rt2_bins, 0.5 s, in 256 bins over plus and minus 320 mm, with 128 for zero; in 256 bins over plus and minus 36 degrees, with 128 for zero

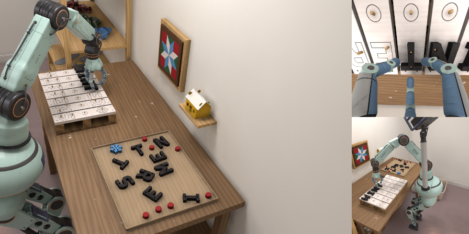R 392 327 108, 1 -3 -100, 52 85 -2, 52, tips 0 -34 147, 30 18 147, -29 17 147. Base. Camera -41 -1250 1077, 42 70 -58, 88 -46 9

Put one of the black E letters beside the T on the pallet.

0 127 92 140 129 129 138 163 128 128 128 127 128 128 128 128 128 128 128 128
